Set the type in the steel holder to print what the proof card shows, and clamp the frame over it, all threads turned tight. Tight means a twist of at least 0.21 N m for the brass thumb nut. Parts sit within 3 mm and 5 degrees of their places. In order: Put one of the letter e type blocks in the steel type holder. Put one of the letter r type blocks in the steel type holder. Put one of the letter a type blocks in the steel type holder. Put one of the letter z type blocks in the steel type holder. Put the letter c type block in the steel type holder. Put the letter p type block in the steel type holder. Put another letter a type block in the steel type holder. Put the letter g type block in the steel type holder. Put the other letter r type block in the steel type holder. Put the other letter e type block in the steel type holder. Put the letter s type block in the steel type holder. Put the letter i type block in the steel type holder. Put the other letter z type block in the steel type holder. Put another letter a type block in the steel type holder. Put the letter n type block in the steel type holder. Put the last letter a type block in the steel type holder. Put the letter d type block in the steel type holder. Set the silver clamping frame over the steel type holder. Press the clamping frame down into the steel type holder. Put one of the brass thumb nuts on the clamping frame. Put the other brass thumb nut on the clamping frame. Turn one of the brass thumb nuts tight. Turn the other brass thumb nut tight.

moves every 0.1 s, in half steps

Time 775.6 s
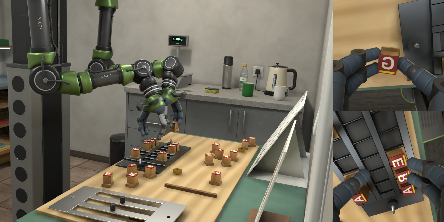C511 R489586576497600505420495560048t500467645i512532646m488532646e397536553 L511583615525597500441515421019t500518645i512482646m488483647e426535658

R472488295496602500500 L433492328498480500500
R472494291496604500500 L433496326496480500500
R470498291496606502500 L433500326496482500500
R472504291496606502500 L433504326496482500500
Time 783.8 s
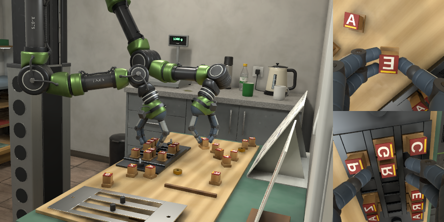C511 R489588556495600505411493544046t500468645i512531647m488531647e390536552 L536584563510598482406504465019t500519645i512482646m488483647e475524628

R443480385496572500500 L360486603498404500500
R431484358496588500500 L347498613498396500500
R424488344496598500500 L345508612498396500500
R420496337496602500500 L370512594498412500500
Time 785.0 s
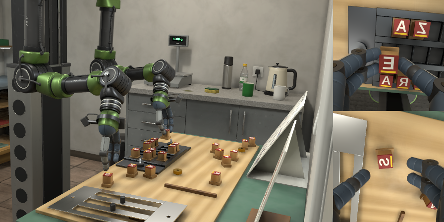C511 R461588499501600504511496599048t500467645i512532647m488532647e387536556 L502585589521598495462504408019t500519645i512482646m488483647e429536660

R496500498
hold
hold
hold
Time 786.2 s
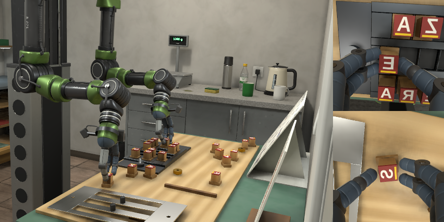C511 R461596499500600504512496599029t500476645i512523647m488521647e387536556 L502594589519598497459505409019t500519645i512482646m488483647e430536659

Rt500504500i500495500m500494500 L498512502
Rt500504500i500495500m500494500
Rt500499500i500495500m500499499 Lt500488496i500510496
Rt500503499i500497499m500496498
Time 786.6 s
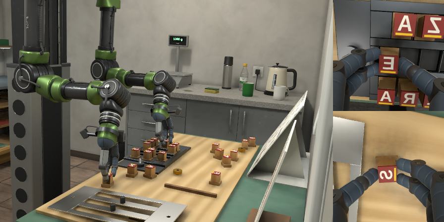C511 R461597499500600503512497599021t500479646i512518647m488517648e387536556 L502596589520598497459505409019t500519645i512482646m488483647e430536659

Rt500509497i500495498m500493497
Rt500514495i500492496m500490496
R498498500m500489496 Lt500491497i500507497m500508497
R498488500i500491496 Lt500497499i500503499m500503499
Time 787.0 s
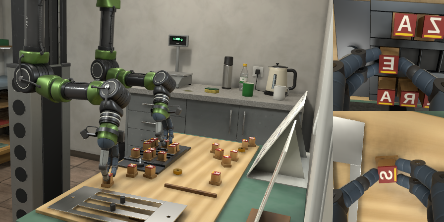C511 R461597499500600504512496599019t500481645i512517646m488516647e387536556 L502596589519598496459505409019t500519645i512482646m488483647e430536659

R498476502i500491497 L498498502t500501500i500499500m500499500
R498454502 L498490502t500502500i500498500m500498500
R500436504 L498478502500502500500t500503500i500497500m500497500
R503432514500494500500 L502464500500504500500t500504500i500496500m500496500
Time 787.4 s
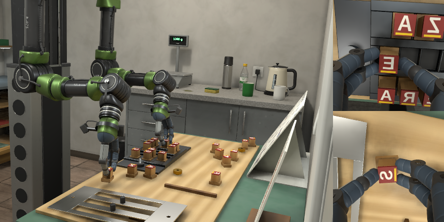C511 R461591499501600503512497599019t500481645i512517646m488516647e387536556 L502595589519598497459505409024t500521645i512480646m488481647e430536659

R508440533500484500500 L508456499500510500500t500512500i500489500m500487500
R519456572500464500500 L529460494500532498500i500489500
R530468611500444500500 L553468488502556494500
R539478645500426500500 L580474480509584487500
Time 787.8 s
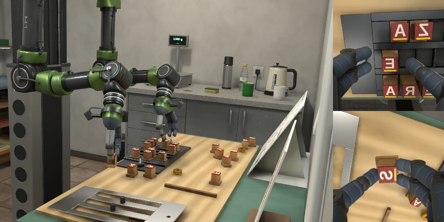C511 R464583508500600503497497600019t500481645i512517646m488516647e384535557 L506589588520598494447506416046t500532645i512469646m488469647e434536656

R545484666500416500500 L598476474514604481500
R548490678502410500500 L609478470520614471500
R548494682502408500500 L611482470527616466500
R548502684502406500500 L609488468533614458500
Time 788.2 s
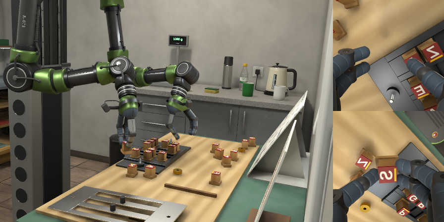C511 R472581534498600502452497588019t500481645i512517646m488516647e379535553 L523586584529595489411522460048t500533645i512468646m488468647e451535645

R546508684502406498500 L609494468539612457500
R545512676504410498500 L609502468547612464500
R542514660504420500500 L609510468552610476500
R533512621502440500500 L601516470554600496500
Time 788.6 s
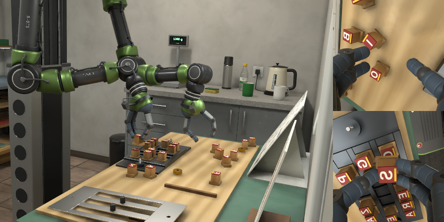C511 R479583561497600501416497555019t500481645i512517646m488516647e383535549 L541586579542590489413543524048t500533645i512468646m488468647e464529633

R522508582502460500500 L588518473555588512500
R511504545502478498500 L564514481545566520500
L537508487531544516500
L516504495517522511500
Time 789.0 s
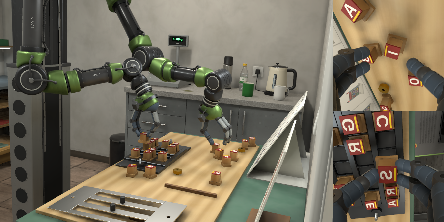C511 R483584572497600501408497539019t500481645i512517646m488516647e387536550 L553589575532595497429526566048t500533645i512468646m488468647e481517618

R498500504502498500500 L504500500508510505500
hold
hold
hold
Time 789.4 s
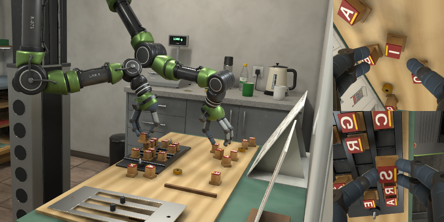C511 R482584572497600501408496538019t500481645i512517646m488516647e387536550 L554589575530595499432522570048t500533645i512468646m488468647e483515616

hold
R498498500
R498500500 L498500502t500497500i500503500m500504499
R496512500502496498500 L496512502500498500500t500496500i500504500m500506499
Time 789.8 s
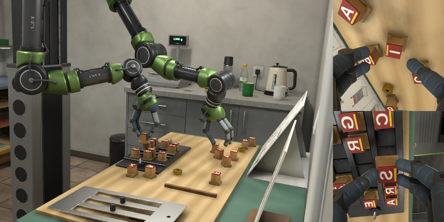C511 R482584572497600502408496538019t500481645i512517646m488516647e387536550 L554589575530595499432522570047t500533645i512468646m488468647e483515616

R496530498506490498500 L496528502t500496500i500505500m500505500
R496542498506490498500 L498540502498498500500t500496500i500504500m500504500
R496544498 L498542502498498500500t500496500i500504500m500504500
R498538500 L498536502t500496500i500504500m500505500
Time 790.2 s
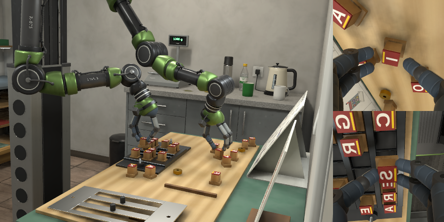C511 R482589572497600504406496534019t500481645i512517646m488516647e385536549 L554594575530595499431522569038t500528645i512473646m488474646e484513615

R498530502 L498524500t500496500i500504500
R498524502 L498514502t500496500i500504500m500504500
R498520502 Lt500496500i500504500m500504500
Lt500496500i500504500m500504500
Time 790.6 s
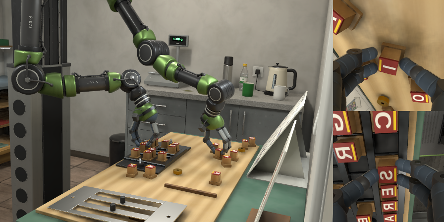C511 R482594572497600504406496534019t500481645i512517646m488516647e385536549 L554598575530595499431523569027t500523645i512478646m488479646e485512615

Lt500496500i500504500m500504500
Lt500496500i500504500m500504500
Lt500501500i500504500m500499500
Lt500498499i500501499m500502499
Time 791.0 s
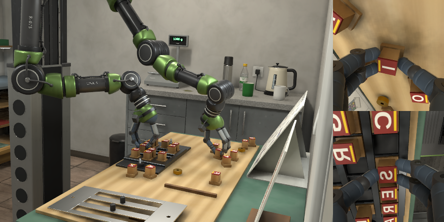C511 R482595572497600504406496534019t500481645i512517646m488516647e385536549 L554598575530595499431523569022t500521646i512481647m488481647e485512615

Lt500493498i500504499m500506498
Lt500488496i500507498m500510497
L498498500t500487495i500509497m500510497
Rt500507498i500495499m500494498 Lm500510497
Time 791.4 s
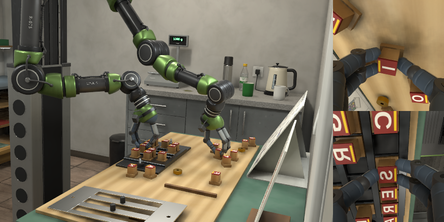C511 R482595572497600504406496534019t500481645i512517646m488516647e385536549 L554598575530595499431523569020t500519645i512482646m488482646e485512615

Rt500501500i500499500m500499500 L498496500i500509497
R498494500t500499500i500501500m500501500 L498492500t500489496
R498484500t500497500i500502500m500502500 L498482502
R498472500t500496500i500504500m500503500 L498466502
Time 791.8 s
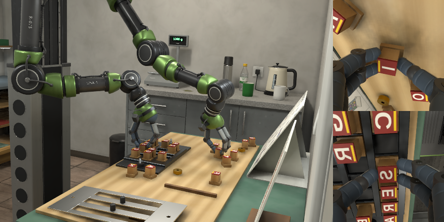C511 R482594571497600504406496534024t500478645i512519647m488518647e384536549 L553597575530595499431523569020t500519645i512482646m488482646e485512615

R498458498500504500500t500493500i500507500m500510500 L498446502
R496454480500518500500t500489500i500512500m500514500 L496434502498504496500
R494458449498544500500t500492500 L492436499495510492500
R489468411498576500500t500495500 L476448498493530485500
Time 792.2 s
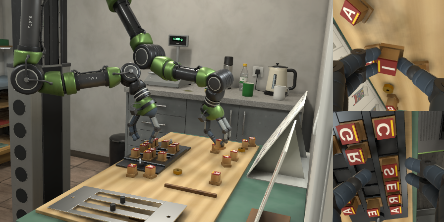C511 R482587567498600505411496546046t500468645i512530647m488531647e384535549 L553588574532595496433525570020t500519645i512482646m488482646e481516618

R486476375498606502500 L457462491493562483500
R484482346498628502500 L435474485497594486500
R483492332496642504500 L421480480503620490500
R483500330496644504500 L415484479509634493500
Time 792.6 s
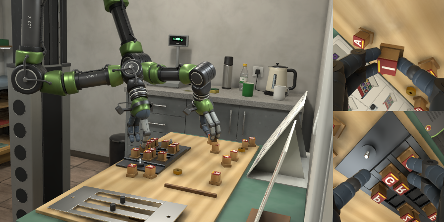C511 R479585544500600506460495591048t500467645i512532647m488533647e385536551 L544583571532592478477531592020t500519645i512482646m488482646e468526625

R482510338496638504500 L413488477512640495500
R485514360496618504500 L412492477512642497500
R488512399496586504500 L412496475512642499500
R493508439496554504500 L412500475512642499500
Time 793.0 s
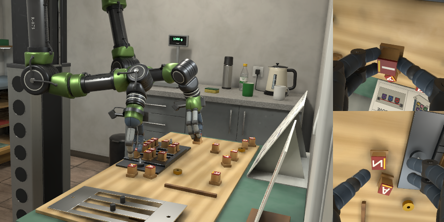C511 R477587523501600504519496598048t500467645i512532647m488533647e394536552 L530582567511593466549525583020t500519645i512482646m488482646e457531633

R494504471 L412502475510642499500
L412506475508644499500
L412508473508644501500
R500498500 L416510473506640500500
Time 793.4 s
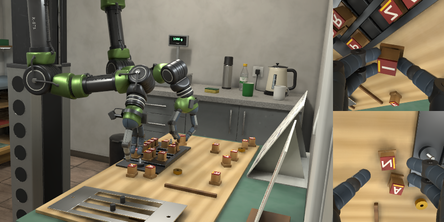C511 R476587521500600503527497596048t500467645i512532647m488533647e396536552 L515583563485595473594522525020t500519645i512482646m488482646e450534638

L420512474506632500500
L434512477504612500500
L451508482502580500500
L471504490500550500500
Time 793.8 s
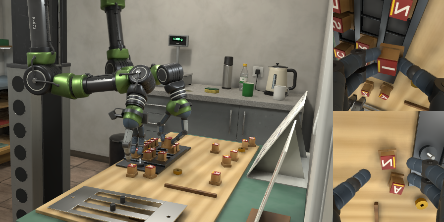C511 R477587520500600503527497596048t500467645i512532647m488533647e396536552 L505585560474595487594522473020t500519645i512482646m488482646e449534639

hold
hold
hold
L498500502
hold
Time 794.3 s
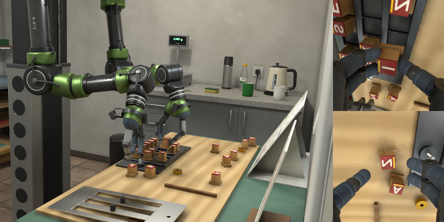C511 R477587520500600503527497596048t500467645i512532647m488533647e396536552 L503586559472595489590522463020t500519645i512482646m488482646e449534639

hold
hold
L498498502
L498498504
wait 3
R498518502500500498500t500503500i500497500m500496500 L498516500500506500500
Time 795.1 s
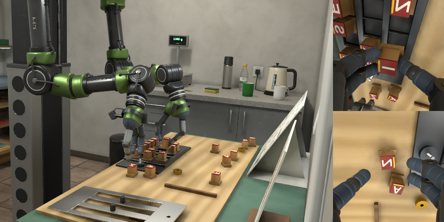C511 R477587520500600503527497596048t500467645i512532647m488532647e396536552 L503586559472595489590522463020t500519645i512482646m488482646e449534639

R500536502t500505500i500495500m500494500 L500534500498510500500
R498548502i500495500 L500544500498510500500
R498546502t500505500i500495500m500494500 L500544500
R498536502t500504500i500495500m500494500 L498538500
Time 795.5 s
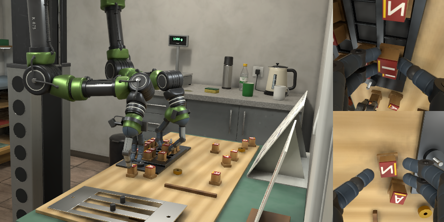C511 R477594520501600503527497596036t500473645i512526647m488526647e396536552 L504592559471595490588522459020t500519645i512482646m488482646e449534639

R498526502t500504500i500495500m500494500 L498532500
Rt500504500i500495500m500494500 L498524502
Rt500504500i500495500m500494500 L498518502
Rt500504500i500495500m500494500 L498512502
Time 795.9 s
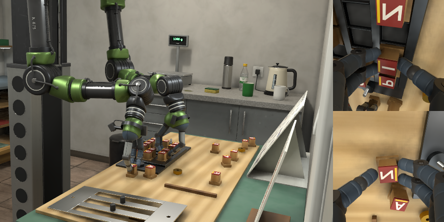C511 R477597521501600503527497596024t500478645i512520647m488519647e396536552 L503596559472595490588522459020t500519645i512482646m488482646e449534639

Rt500504500i500495500m500494499
Rt500504500i500495500m500494499
Rt500501500i500499500m500498500
Rt500505498i500496498m500495498
Rt500510496i500493497m500491497
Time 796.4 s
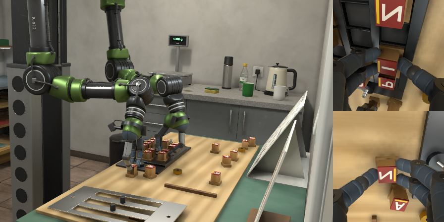C511 R477597521501600503527497596020t500479645i512517647m488516647e396536552 L503597559472595490588522459019t500518644i512482646m488482646e449534639

R500498502t500513495i500490496m500489496 Lt500492498i500508498m500508498
R500488502 Lt500497499i500503499m500503499
R500476502 L498498502t500501500i500499500m500499500
R500454500m500489496 L498490502t500502500i500498500m500498500
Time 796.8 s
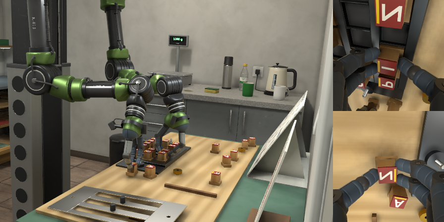C511 R477596521501600503527497596019t500480645i512517646m488516647e396536552 L503597559472595490588522459021t500519645i512481646m488481647e449534639

R500436502 L498478502t500503500i500497500m500497500
R505432510500492500500 L500458502t500504500i500496500m500496500
R512438527500478500500 L504442506500498500500t500512500i500489500m500489500
R532454559500450500500 L523438520502486498500t500511501i500490500m500490500
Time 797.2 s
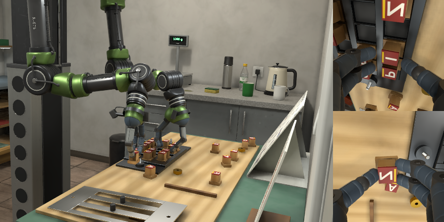C511 R478586522501600503523497597019t500480645i512517646m488516647e396536552 L504592559472595490588522459033t500525645i512475646m488475647e449534639

R553466588500422500500 L547442538504470498500
R571476616500396500500 L583440563506448496500
R580484631500382500500 L614436583506432496500i500498500
R583494641502374500500 L637430599508418495500m500499500
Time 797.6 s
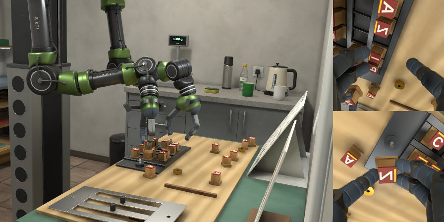C511 R489581540498600503467497594019t500480645i512517646m488516647e398536552 L517581568477596485597521486048t500533646i512468646m488468647e451534639

R585504641502374498500 L644428605510412495500
R582510637502378498500 L648428610512410497500
R575514624502390498500 L650430610512408499500
R557512595502416498500 L652432610512408499500
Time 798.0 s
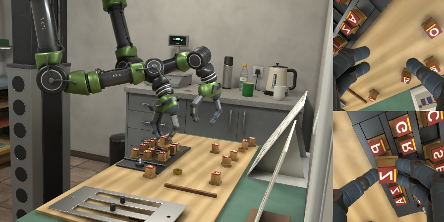C511 R502583560496600502417496555019t500480645i512517646m488516647e404535554 L541570585486597481592520534048t500533646i512468646m488468647e461531637

R537510563502444498500 L652434610512406501500
R519506534502470498500 L652436612512406503500
R507502515502486498500 L654438612512406503500
L654442612512406505500
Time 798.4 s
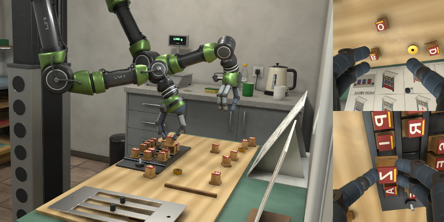C511 R506584566496600502408496539019t500480645i512517646m488516647e407535555 L563561600493598481567518572048t500533646i512468646m488468647e479523634

L654444610512406505500
L646448606510410507500
L631452596508418507500
L598464576506438504500
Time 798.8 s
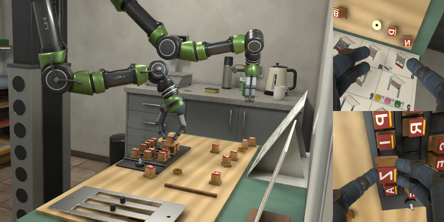C511 R506584566497600502408496539019t500480645i512517646m488516647e407535555 L590553618498599484519516597048t500533646i512468646m488468647e502506634

L562474551504458502500
L530486526
L509492511502490500500
R496500500 L500496502
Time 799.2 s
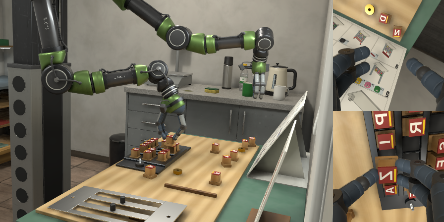C511 R506584566497600502408496539019t500480645i512517646m488516647e407535555 L596551623499599485506515599048t500533646i512468646m488468647e511496635

hold
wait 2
R498498500
hold
R496498498 L494496498
